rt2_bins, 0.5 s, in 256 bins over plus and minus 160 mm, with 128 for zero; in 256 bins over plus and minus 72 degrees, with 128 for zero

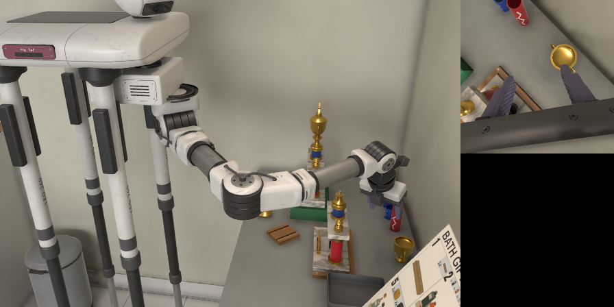R 835 2 167, 23 37 -90, 85 -53 0, 66. Base. Camera 625 -1096 856, -19 88 -44, 98 20 -3

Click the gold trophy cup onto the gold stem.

0 176 130 82 128 128 126 90 128 128 128
